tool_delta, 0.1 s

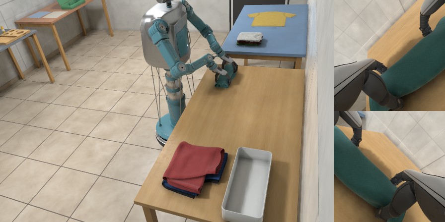R 268 1155 1892, 1 100 0, 92 -1 -38, 76, tips 15 3 124, 21 92 125, 5 97 125. L 345 1155 2061, 2 100 -1, -92 2 39, 78, tips 15 -2 124, 21 -92 126, 4 -97 125. Base. Camera 1971, -8 58 81, 99 13 0

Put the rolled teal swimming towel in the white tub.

R500504501500500500488t500507500i500493500m500494500 L499496501500500500491t500495500i500504500m500506500 B500500500
